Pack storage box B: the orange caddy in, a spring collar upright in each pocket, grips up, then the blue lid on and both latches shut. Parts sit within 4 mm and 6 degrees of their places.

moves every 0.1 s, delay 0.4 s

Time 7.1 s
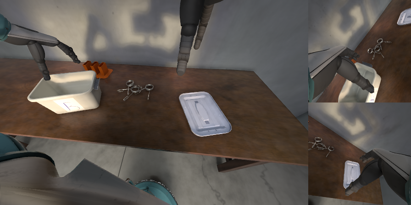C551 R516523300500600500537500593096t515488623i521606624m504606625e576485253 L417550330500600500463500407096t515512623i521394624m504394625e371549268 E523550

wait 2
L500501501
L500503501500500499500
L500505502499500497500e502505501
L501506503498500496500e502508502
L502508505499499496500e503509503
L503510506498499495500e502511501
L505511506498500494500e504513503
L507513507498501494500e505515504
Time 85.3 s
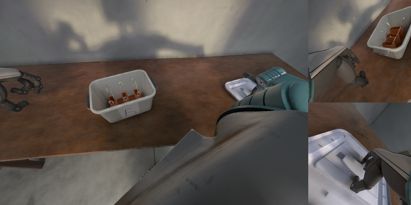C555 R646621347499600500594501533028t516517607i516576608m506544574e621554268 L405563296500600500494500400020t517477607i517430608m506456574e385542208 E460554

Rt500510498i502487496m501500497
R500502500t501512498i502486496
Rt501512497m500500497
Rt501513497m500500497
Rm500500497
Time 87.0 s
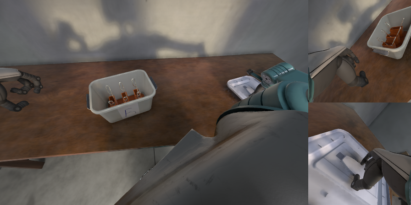C555 R645612345500600500594500533022t516521607i517573607m506544569e622549264 L405563296500600500494500400020t517477607i517430608m506456574e385542208 E460554

R453473499496496516500
R453473499496496516500
R453474498496496516500e500501512
R452474498496496516500e501495512 L502498502500496498500
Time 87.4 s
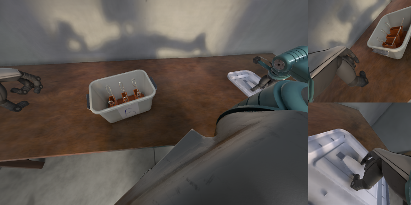C555 R631598343483598495592517536022t517521606i517573607m506544570e623546263 L405563296500600500494500400020t517477607i517430608m506456574e385542208 E460554

R452474498495496516500e501489515 L505495505499492495500
R453474499495497516500e501484516 L507491507498489492500
R452474499495497517500e500486516 L509490509498486491500
R452474499496496517500e500485515 L510488510498485490500
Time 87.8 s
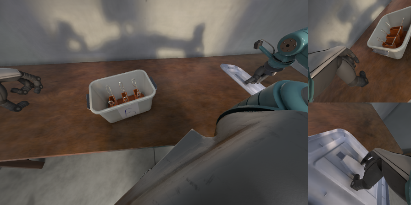C555 R610587342462592488583539540022t517521606i517573607m506544570e623545267 L405563296500600500495500400020t517477607i517430608m506456574e385542208 E460554

R452474499496496517500e499485516 L510489509498484490500
R452474499496497516500e498492519 L510488509498484490500
R452475499496497516500e497501521 L510489510498484490500
R452475499496496517500e496503523 L510489510498485490500
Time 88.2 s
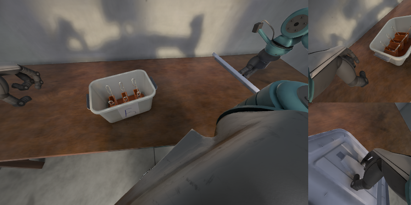C555 R589575340443580480569560540022t517521606i517573607m506544570e623538273 L409559299512599499512497401020t517477607i517430608m506456574e386540213 E460554

R452474498496496517500e496503522 L510489509498485490500
R452474498496497516500e495503523 L510489508498484490500
R452475499496497516500 L510490509498484490500
R451475499496497516500 L510490509498485490500
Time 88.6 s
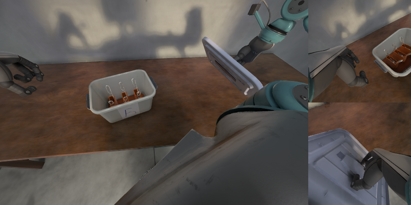C555 R569564339428564472552576540022t517521606i517573607m506544570e622537281 L414554303527596500534491406020t517477607i517430608m506456574e388537219 E460554

R451476499495497516500 L510489509498485490500
R451478498496496516500 L511489508498484490500
R450482498496496517500 L511490508498484490500
R448486498496496517500 L510490508498484490500
